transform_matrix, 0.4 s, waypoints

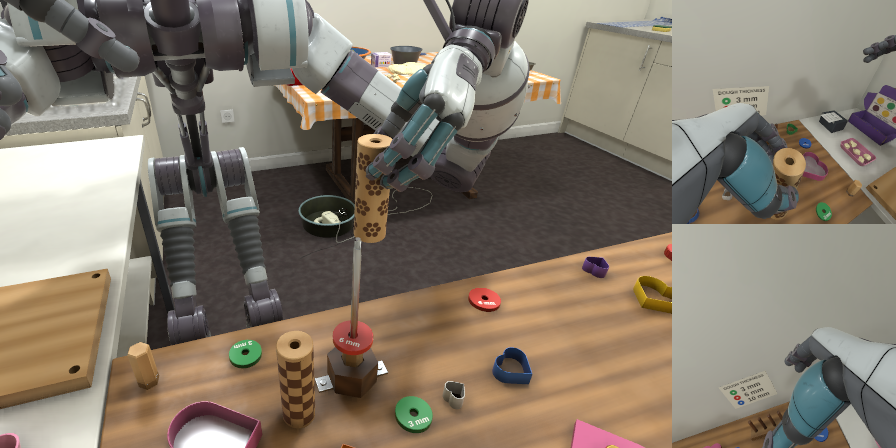R 651 -78 467, 35 69 -63, 90 -43 4, 119, tips 21 -14 152, 30 130 154, 6 130 155. L 569 221 320, -15 -63 -77, -97 22 1, 37, tips 21 -28 153, 31 -87 155, 6 -85 154. Camera 1022 5 539, -80 28 -54, 32 95 1
right matrix: 0.242 0.903 0.355 0.651 0.584 -0.427 0.690 -0.078 0.775 0.040 -0.631 0.467; gripper: 0.119; thumb: 0.021 -0.014 0.152; index: 0.030 0.130 0.154; middle: 0.006 0.130 0.155
left matrix: -0.164 -0.975 -0.151 0.569 -0.747 0.223 -0.626 0.221 0.644 0.010 -0.765 0.320; gripper: 0.037; thumb: 0.021 -0.028 0.153; index: 0.031 -0.087 0.155; middle: 0.006 -0.085 0.154

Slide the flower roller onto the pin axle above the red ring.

right matrix: 0.242 0.905 0.350 0.652 0.586 -0.424 0.690 -0.079 0.773 0.038 -0.633 0.467
left matrix: -0.265 -0.937 -0.229 0.623 -0.723 0.350 -0.596 0.185 0.638 0.008 -0.770 0.376; gripper: 0.023; thumb: 0.024 -0.046 0.149; index: 0.030 -0.073 0.152; middle: 0.006 -0.081 0.153
